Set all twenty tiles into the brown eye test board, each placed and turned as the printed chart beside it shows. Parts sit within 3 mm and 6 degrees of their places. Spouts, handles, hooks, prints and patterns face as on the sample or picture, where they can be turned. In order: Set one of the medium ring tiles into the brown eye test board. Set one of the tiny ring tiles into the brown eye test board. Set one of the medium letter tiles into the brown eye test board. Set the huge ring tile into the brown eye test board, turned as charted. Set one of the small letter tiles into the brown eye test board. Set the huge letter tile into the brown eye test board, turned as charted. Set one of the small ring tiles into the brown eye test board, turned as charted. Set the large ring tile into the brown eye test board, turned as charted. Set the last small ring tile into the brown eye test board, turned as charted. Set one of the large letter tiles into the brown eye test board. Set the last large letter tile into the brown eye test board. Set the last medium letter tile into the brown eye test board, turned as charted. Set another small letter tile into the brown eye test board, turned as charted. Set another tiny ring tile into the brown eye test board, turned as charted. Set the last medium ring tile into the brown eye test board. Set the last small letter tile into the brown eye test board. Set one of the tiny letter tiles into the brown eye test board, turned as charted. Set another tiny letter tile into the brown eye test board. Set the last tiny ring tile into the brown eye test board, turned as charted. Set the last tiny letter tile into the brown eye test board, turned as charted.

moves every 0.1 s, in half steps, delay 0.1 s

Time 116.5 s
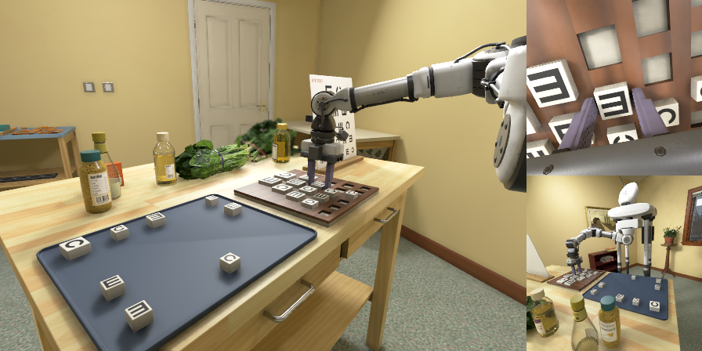C516 R542567448500600501576501435044e619490404

R496466497500496500500
R487462491500490500500
R465470478500474500500
R441484461500456500500
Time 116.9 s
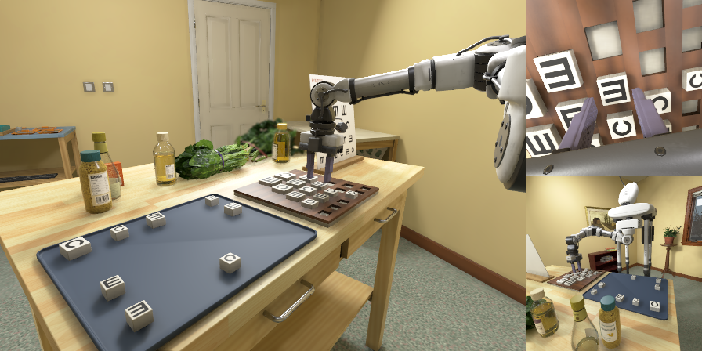C516 R540560447500600501581501441044e618487404

R419494445500438498500
R404498435500428498500
R395500430500420500500
R395500428500420502500
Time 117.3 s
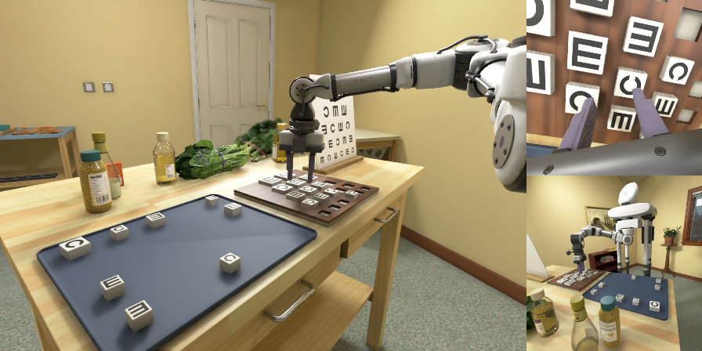C516 R521559434500600501599500485044e607488408

R395500430500420502500
R395500430500420500500
R395504430500420500500
R397506432500422500500
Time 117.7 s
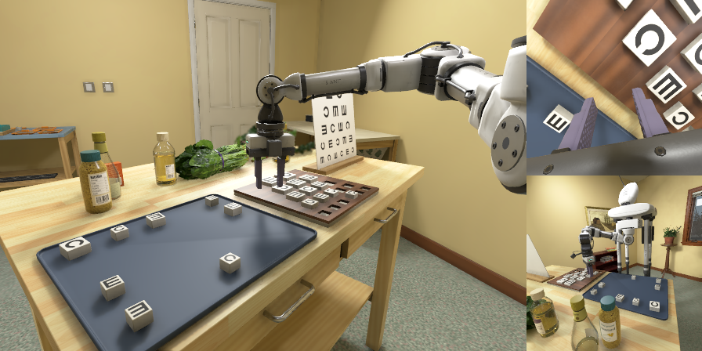C516 R500559420500600501592500540044e589490412

R410510440500430502500
R426510452500444502500
R452510469500464500500
R474508483500480500500
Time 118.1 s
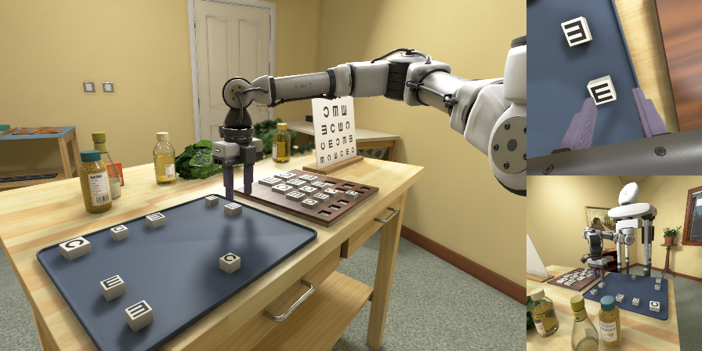C516 R485561410500600501569500572044e575493413

R491504493
hold
hold
hold
R500516500
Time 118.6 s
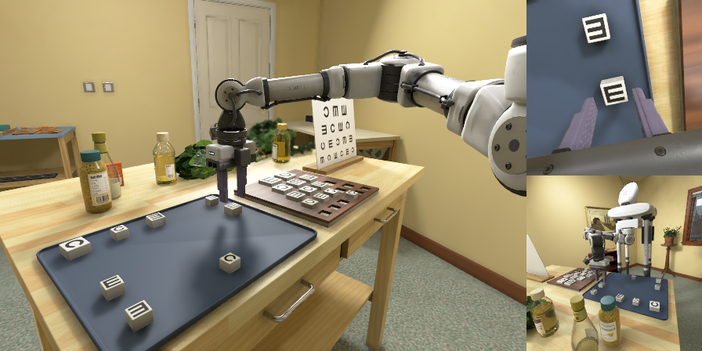C516 R484562409499600501567500575044e574494413

R500530500
R500536500
R500528500
R500516500
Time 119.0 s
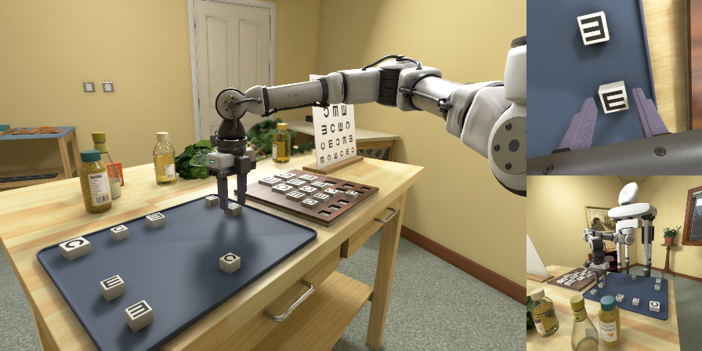C516 R484568409500600501567500575044e573496414

hold
hold
R502500500500500500460
R502500500500500500460
R500500500500500500460
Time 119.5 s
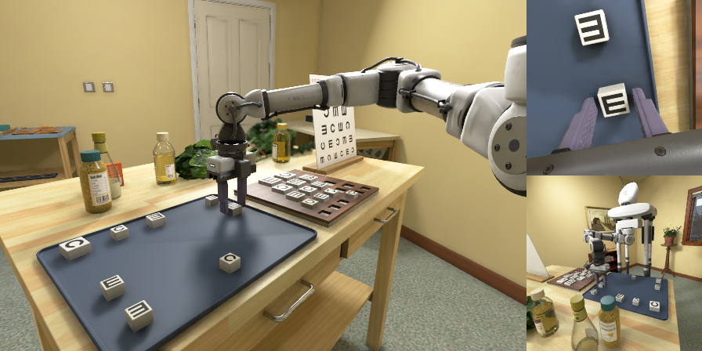C516 R484568409499600501567500575044e573497414

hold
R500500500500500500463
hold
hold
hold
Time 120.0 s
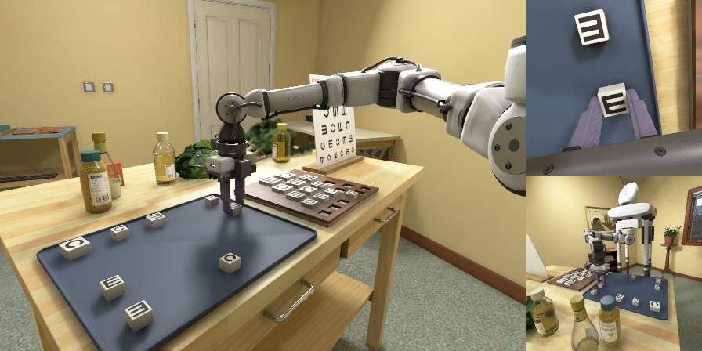C516 R484568409499600501567500575030e573497414

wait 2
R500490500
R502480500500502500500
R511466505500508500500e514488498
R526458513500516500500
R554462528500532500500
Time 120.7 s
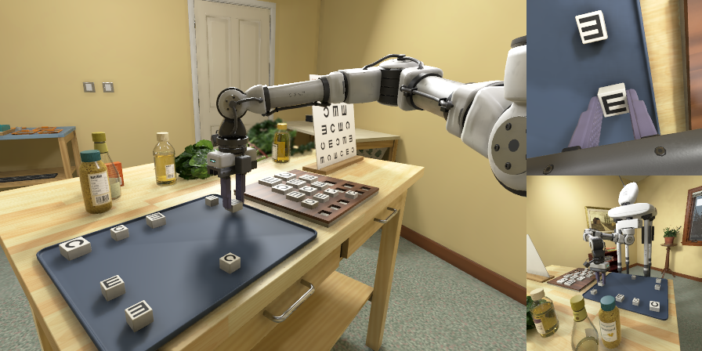C516 R485564410499600501569500572030e576494413

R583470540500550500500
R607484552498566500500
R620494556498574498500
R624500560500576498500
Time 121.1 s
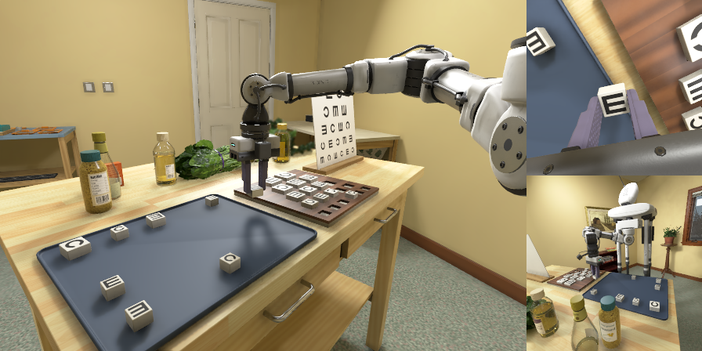C516 R502559418499600501590501543030e595490411

R626500559500576498500
R626500559500578500500
R626500561500578500500e598492460
R624504562500576500500
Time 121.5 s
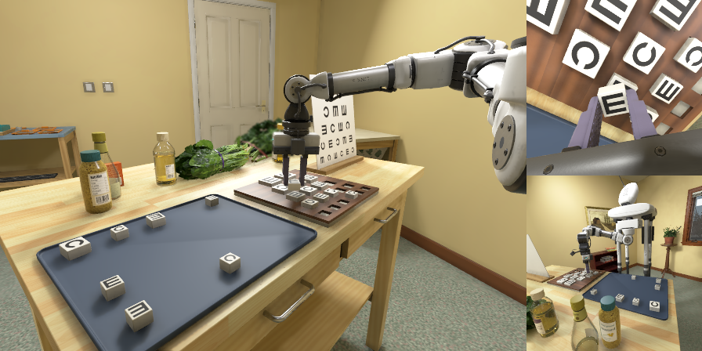C516 R528559430499600501600501490030e616487404

R620506558500574498500
R607508552500566498500
R588510542500554498500
R558510527500534500500
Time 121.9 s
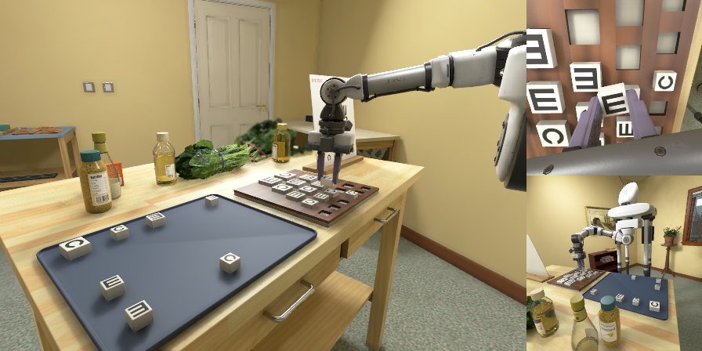C516 R551560441500600501583500445030e629486397

R530508515500518500500
hold
R502502502
hold
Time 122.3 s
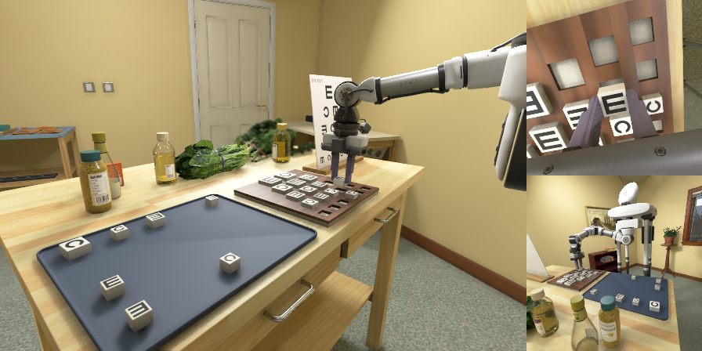C516 R557561444500600501576500435030e631486396

hold
R498510500
R498520498
R498524498
R500520500
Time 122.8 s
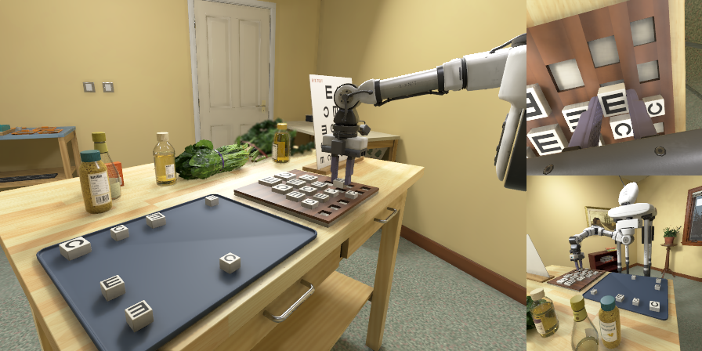C516 R557564444500600500576500435030e631487396

R500516500
R500514500
R500508500
hold
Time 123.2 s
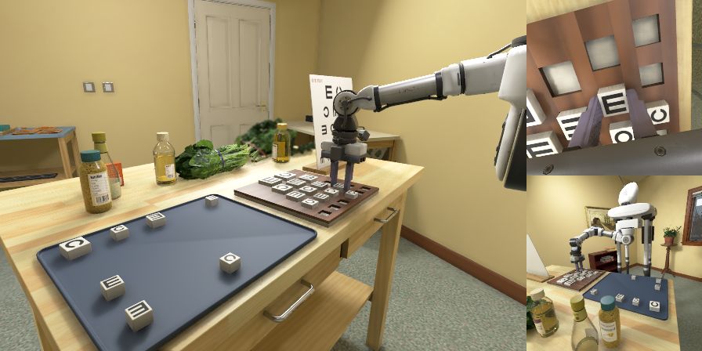C516 R557567444500600500576500435030e631488397

hold
R500502500500500500510
R500502500500500500508
hold
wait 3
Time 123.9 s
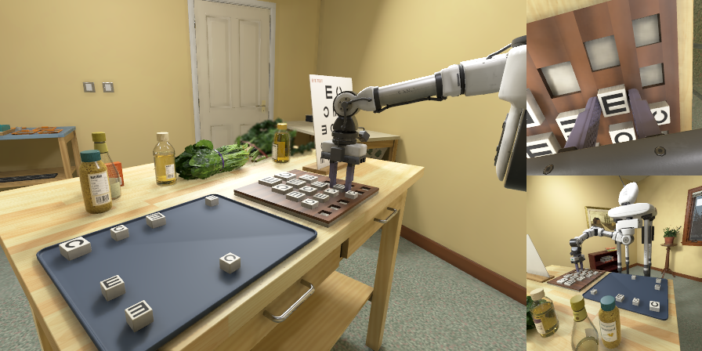C516 R557567444500600501576500435038e631489397

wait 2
R500488500
R500478500
R494466499
R485464492500496500500
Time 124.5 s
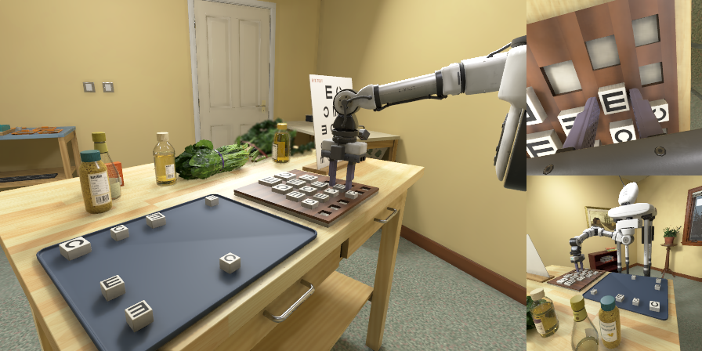C516 R557564444500600501576500435038e631487396

R461470480500486500500
R437484465500476500500
R410494452500466500500
R392498442500460500500
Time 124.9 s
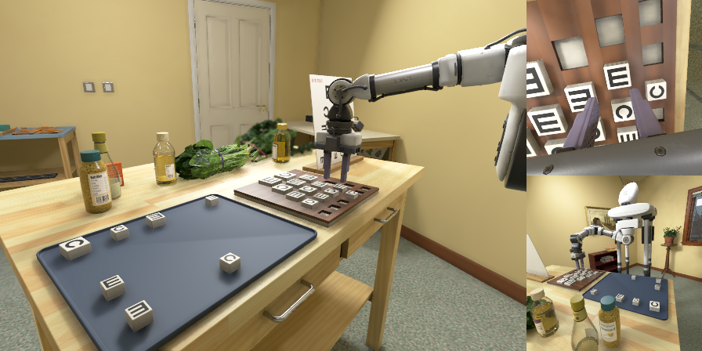C516 R547559439500600501583500444038e625485399

R382500440500458500500e424508541
R382500438500458500500e416514542
R382500438500456500500e410512539
R382500438500456500500
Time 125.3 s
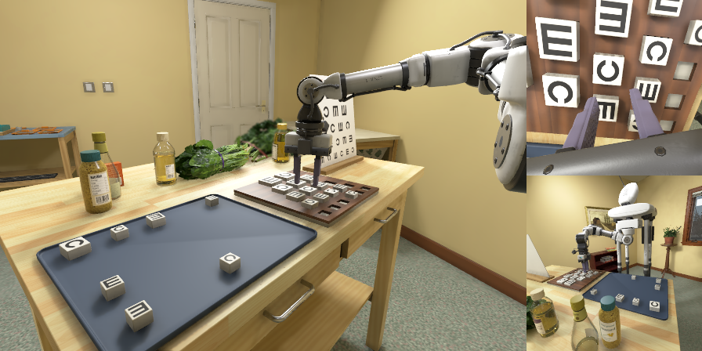C516 R524559427500600501595500470038e608486407

R380500438500458500500
R380500438500458502500
R382500438500458502500
R382500438500456502500
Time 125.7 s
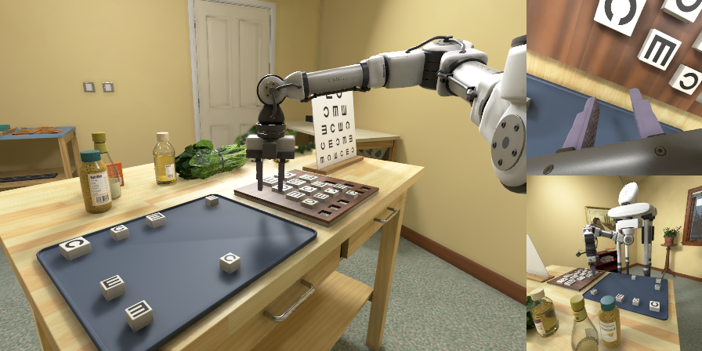C516 R500559415500600501600500500038e586488412

R382500438500456500500
R382500440500456500500
R382502438500458500500
R382500438500458502500
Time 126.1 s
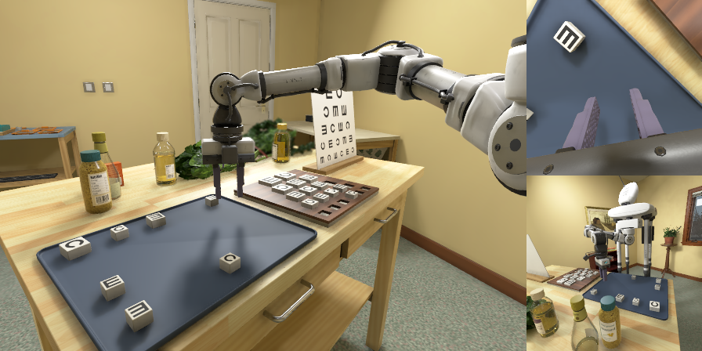C516 R476559402500600501595500530038e562491410

R382500438500458502500
R382500440500458502500
R380504438500458500500
R384506439500458500500
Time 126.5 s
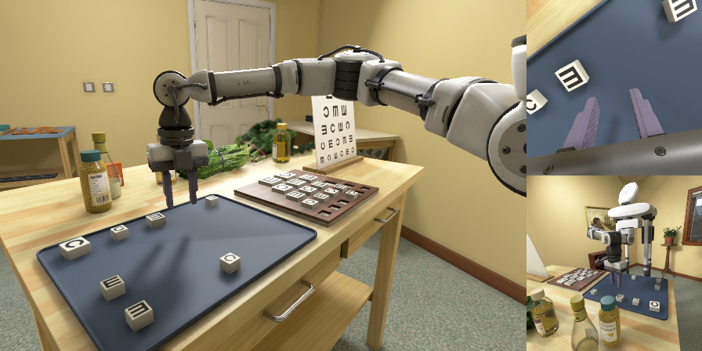C516 R453559389500600501583500556038e538495402

R399508448500462502500
R419510459500470502500
R447510474500482502500
R470508485500490502500
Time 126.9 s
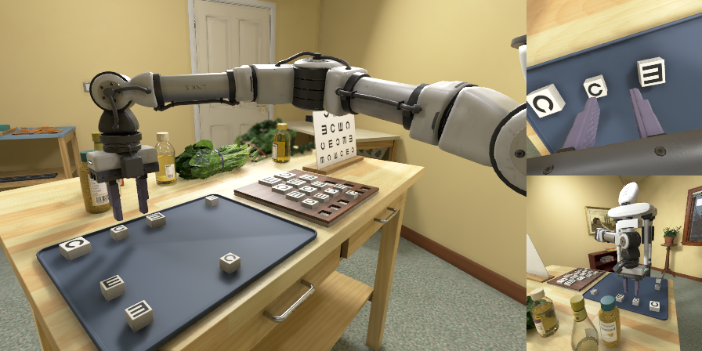C516 R434561379500600500567500575038e522499391

R488504497
hold
hold
R500500502500500500500
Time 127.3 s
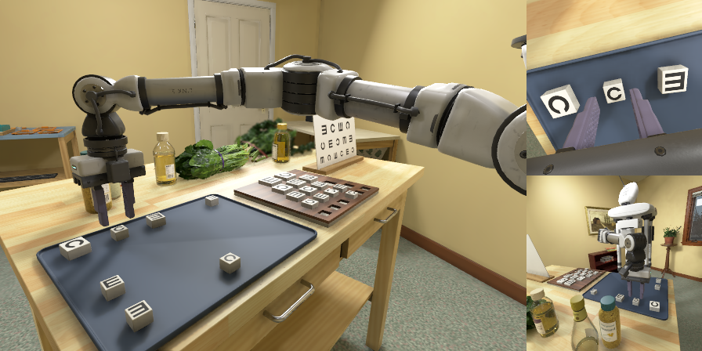C516 R431562378499600501565500576038e521499390

hold
hold
R502516500
R500530500
R500536500
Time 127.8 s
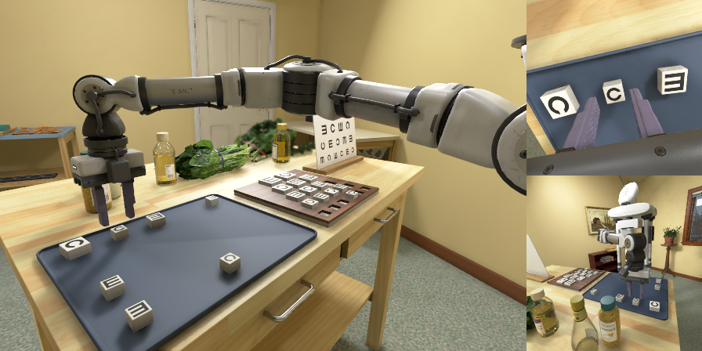C516 R431564378499600501565500576038e521501391

R500528498
R502516498
R500506500
hold
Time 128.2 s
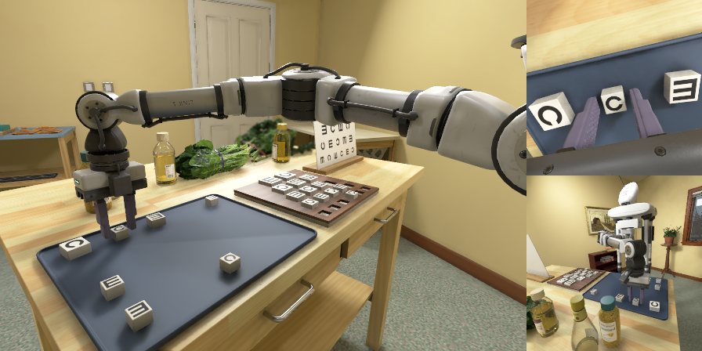C516 R431568378499600501565500576038e520502391

R500500500500500500462
hold
hold
hold
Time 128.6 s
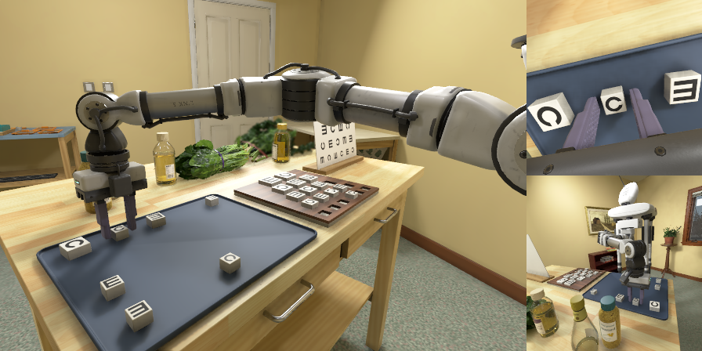C516 R431568378499600501565500576025e520502391

hold
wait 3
R500490500
R502480502
R513466505500504500500
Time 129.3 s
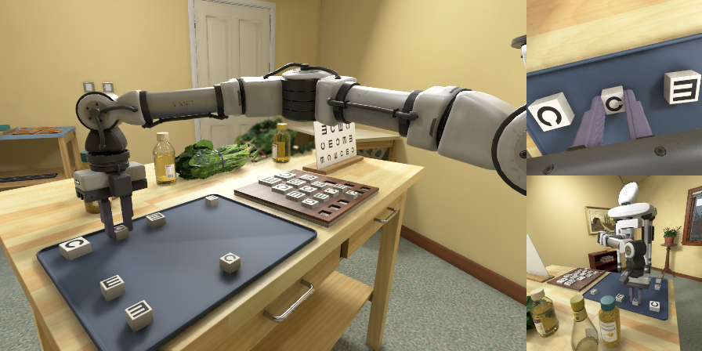C516 R431567378499600501565500576024e521502391

R527460509500512500500
R556460517500524500500
R584470526500534500500
R611484533500542498500
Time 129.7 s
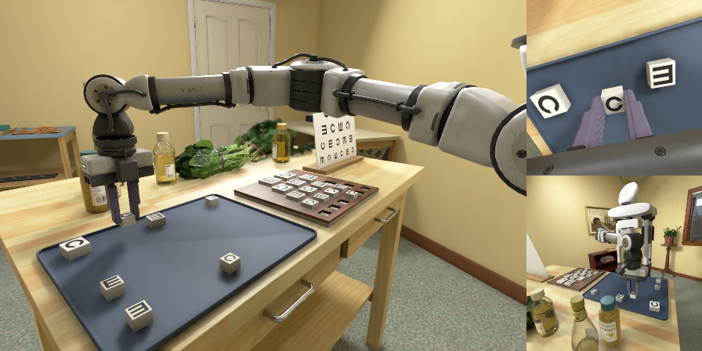C516 R439560381499600501573500569024e530496398

R625494537498548498500
R632500539498552498500e625480553
R632500541500552498500e628480543
R632500539500552498500
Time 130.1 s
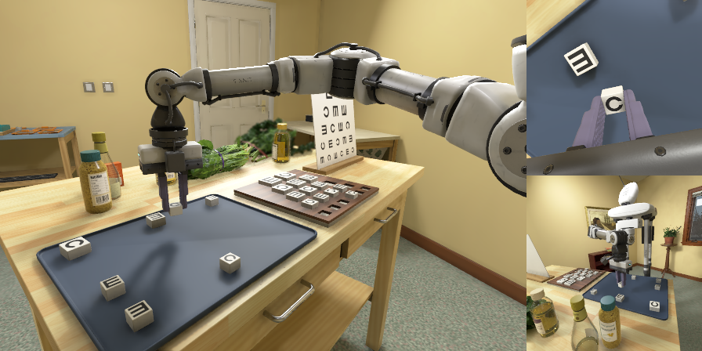C516 R463559388499600501591501541024e554491408

R632500539500552498500
R632500539498554500500
R634500540500554500500
R632500541500552498500
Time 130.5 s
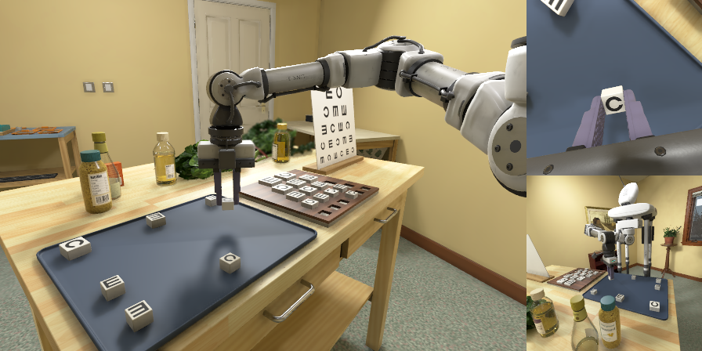C516 R489559396499600501600501506024e581485411

R632502539500552498500e634504488
R630500539498552498500e637524484
R630502541498552500500e635518470
R630502539500550498500e627498454
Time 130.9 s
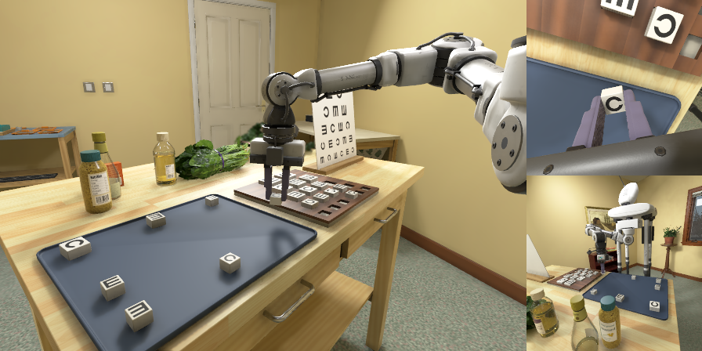C516 R516559404499600501596501471024e608487407

R625504537500550498500e618494446
R609508533500544498500
R590512527500536500500
R558512517500522500500
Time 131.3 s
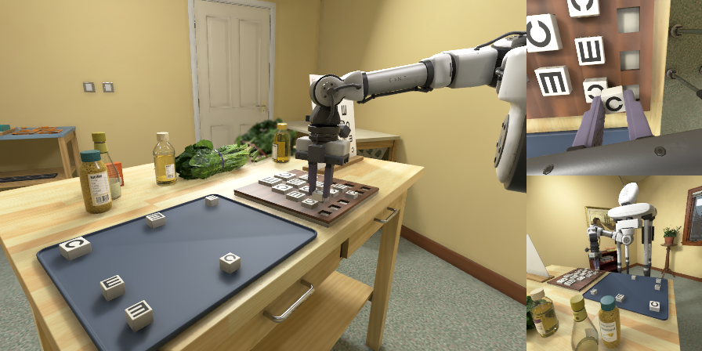C516 R539560411500600501581501441024e629486397

R531508510500512500500
R511504505
hold
hold
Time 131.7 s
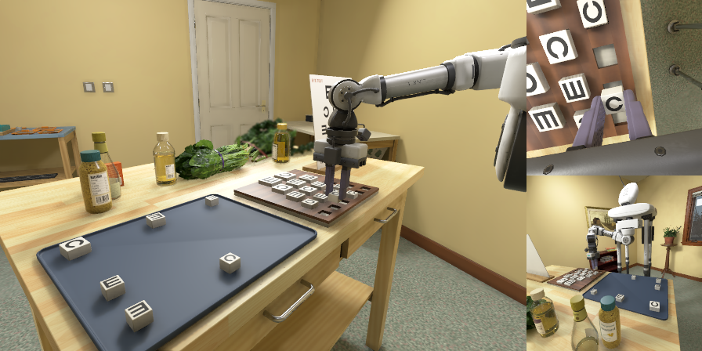C516 R546561413500600501576501435024e633487395

hold
R498510498500502500500
R498520498
R500524498
R500520500
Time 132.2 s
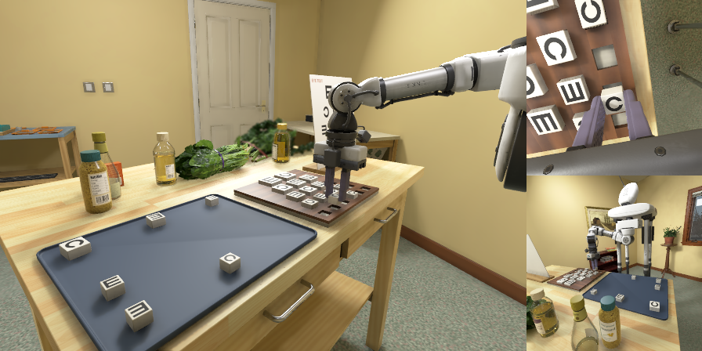C516 R545564413500600501576501435024e632488395

R500516500
R500514500
hold
R500504500
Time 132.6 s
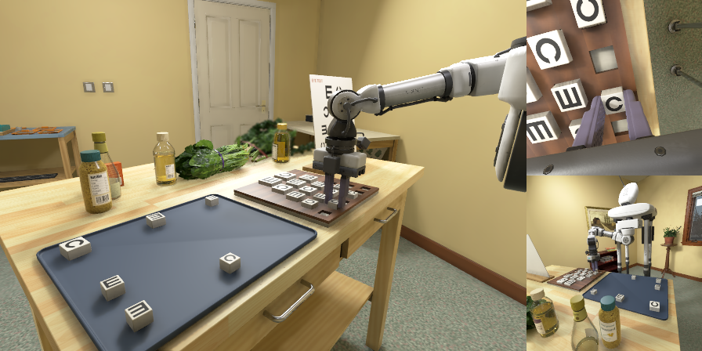C516 R545567413500600501576501435024e632489396

hold
hold
R500500500500500500510
R500500500500500500508
hold
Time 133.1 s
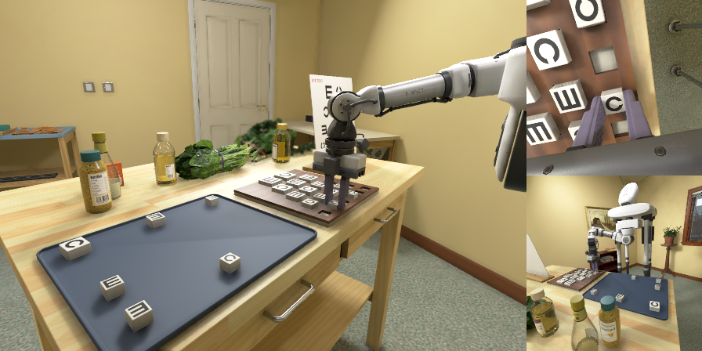C516 R545567413500600501576501435025e632489396

hold
hold
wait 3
R500490500
R498478500
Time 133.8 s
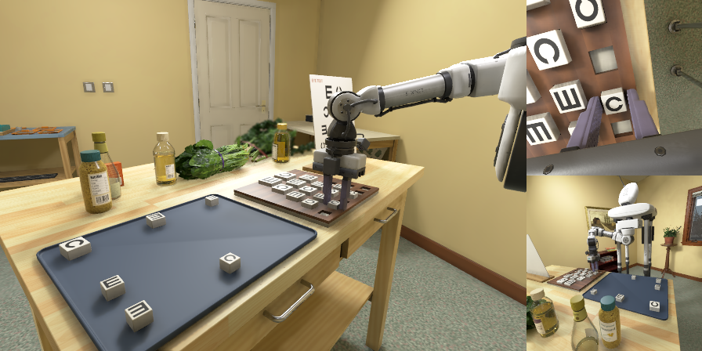C516 R545567413500600501576501435032e632489396

R494466499
R483462494500500500519
R458472483500498500500
R428484472
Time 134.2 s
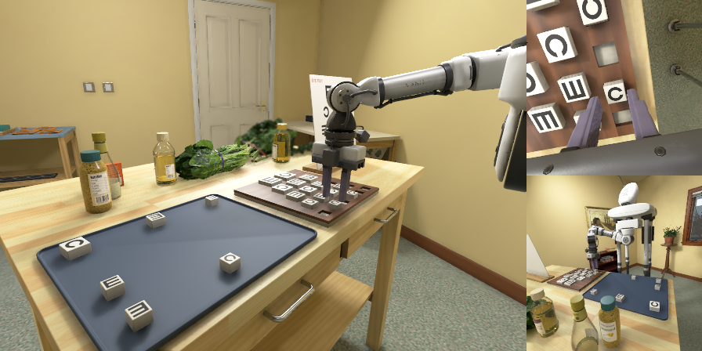C516 R543560412500600501576501434032e629485397

R399494462e407496551
R382498454500498500500e388500556
R371502449
R369502449500496500500
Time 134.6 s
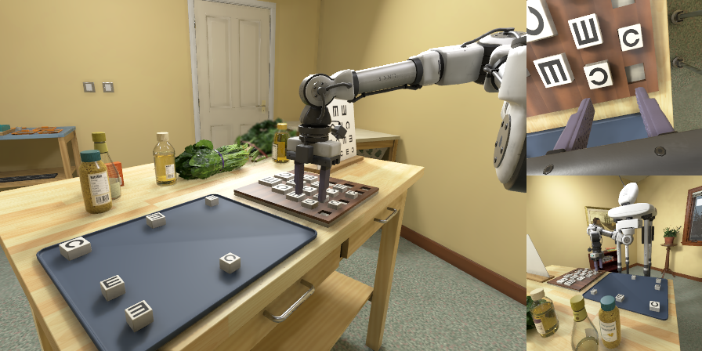C516 R523559404500600501577501436051e608484407

R367500449
R367500449
R367500447500498500500
R367500447500496500500
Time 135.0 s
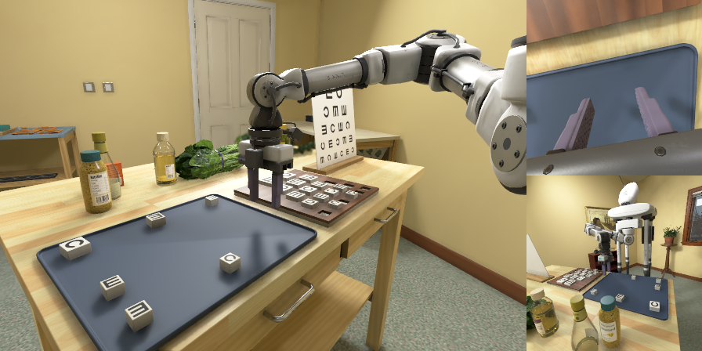C516 R496559394500600501578500437051e579484411

R367500447
R367500449500498502500e366518478
R367500449500498502500e369524469
R367500449500496502500e372526459
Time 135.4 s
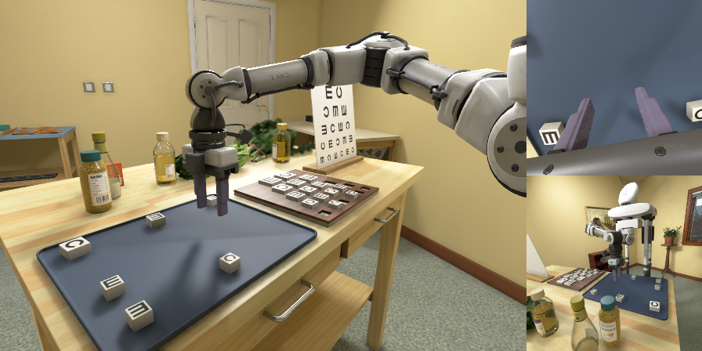C516 R469559383500600501579500438051e551488406

R367500449
R367500449
R367502449500498502500
R371506453500496502500
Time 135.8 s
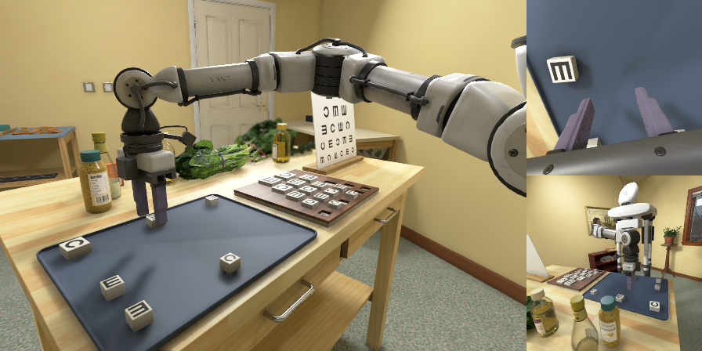C516 R442559372500600500580500440051e526493393

R386510459
R407512467
R439512479
R467508492
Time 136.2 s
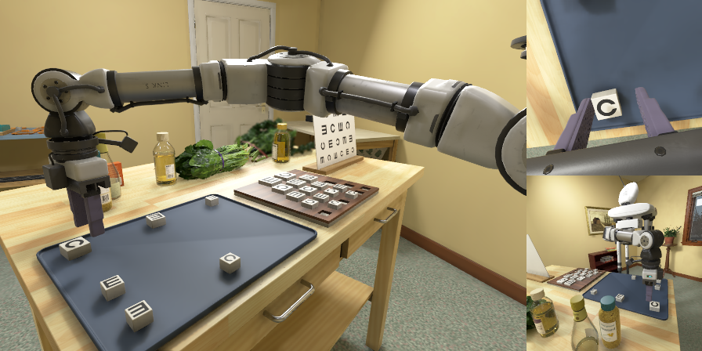C516 R421561364500600500581500441051e509499377

R488504501
R496502502
hold
hold
